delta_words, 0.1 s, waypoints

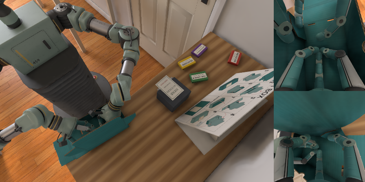R -248 745 140, 77 60 -21, -62 78 -3, 55, tips 0 -36 146, 30 17 147, -31 18 147. L -213 788 183, -45 78 -42, -76 -9 64, 0, tips 0 10 145, 9 -3 146, -2 -3 143. Base. Camera 804, -7 90 43, 100 7 0

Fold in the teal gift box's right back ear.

R left 13 up 1 near 1 tipaway 7 ccw 3 tipright 1 open 2t500500500i503500500m500500500 L right 1 down 16 away 1 tipaway 1t500494498i492503496m500501500 B500500500
